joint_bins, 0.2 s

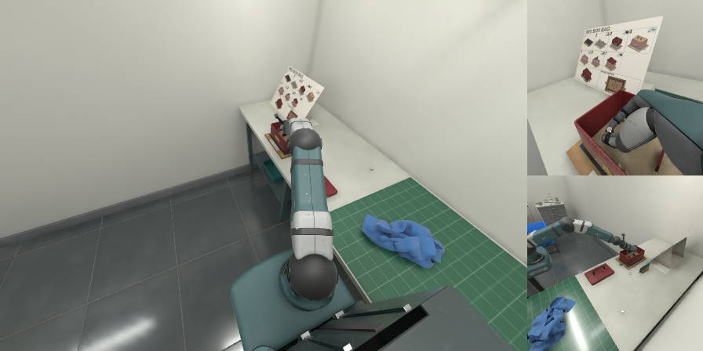R joints 25 62 59 6 59, 824 -308 75, 63 28 -73, 37 -93 -4, 4, tips 16 32 124, 16 59 126, 7 44 66. Torso joints 563. Base. Head -23 49. Camera 11 143 712, 60 -25 -76, -39 -92 0

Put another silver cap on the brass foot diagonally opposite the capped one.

126 137 118 130 128 0 128 128 128 128 128 128 128 128 128 128 128 128 128 128 128
